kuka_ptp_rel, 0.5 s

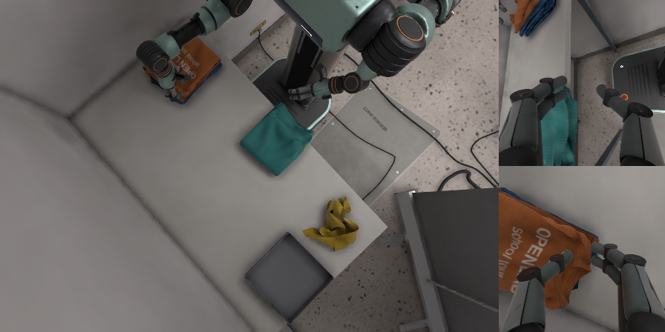R joints 3 -2 99 5 -106 -34, 417 -196 107, -6 13 -99, 81 58 2, 26, tips 0 -22 146, 12 21 147, -12 21 147. L joints -65 -3 107 77 -35 -83, 99 93 45, 49 -55 -68, -79 6 -62, 43, tips 0 31 146, 12 -30 147, -12 -30 146. Torso joints 870. Base. Camera 513 274 1322, -7 -7 -99, -74 68 0

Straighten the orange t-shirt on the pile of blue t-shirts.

R: PTP_REL {A1 -1.07, A2 -1.09, A3 0.63, A4 -0.70, A5 -0.16, A6 -13.48}
R: GRIP(27.0)
L: GRIP(43.7)
